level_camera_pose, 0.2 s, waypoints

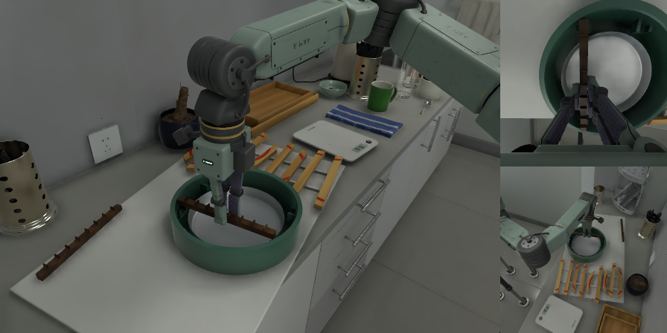R -34 390 464, 0 100 0, 46 0 89, 11. Base. Camera 467, 1 54 84, 100 -2 0
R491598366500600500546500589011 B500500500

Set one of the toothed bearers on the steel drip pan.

R491601366500600500546500589001
